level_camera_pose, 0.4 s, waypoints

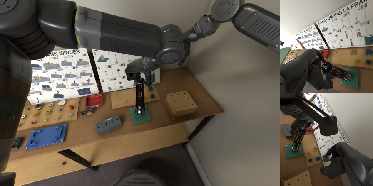R 151 274 434, 0 100 0, -85 0 52, 20, tips 15 22 124, 15 71 126, 7 44 74, -10 40 66, -21 39 59. L -3 325 356, -1 100 1, 78 2 -62, 22, tips 16 -21 106, 17 -72 108, 6 -44 67, -10 -41 59, -22 -41 54. Base. Head 1 44. Camera 592, 0 74 67, 100 0 0
R538569359500600500415500552020t500500500i500500500m500500500r500500500l500500500 L499581339499600501578502438022t500500500i500500500m500500500r500500500l500500500 B500500500 E500500

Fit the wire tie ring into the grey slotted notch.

Rl499500500 L499582339499600501578501438021r500501500 E499500
